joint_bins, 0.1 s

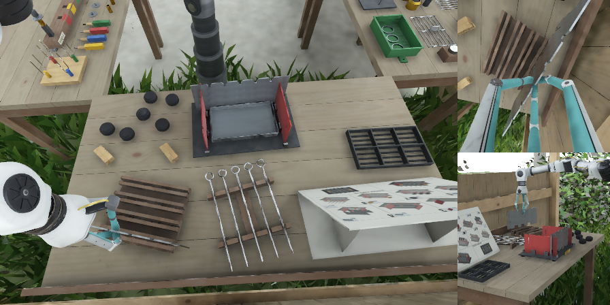R joints 54 101 -74 51 -72 78 -156, 243 -845 156, 0 0 -100, 25 -97 0, 0, tips 0 -6 198, 4 3 199, -3 3 199. Torso joints 393. Base. Camera 530 -781 697, -23 38 -89, 89 45 -4

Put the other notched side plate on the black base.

134 131 132 142 121 135 136 89 128 128 128 128 128 128 128 128 128 128 128 128 128
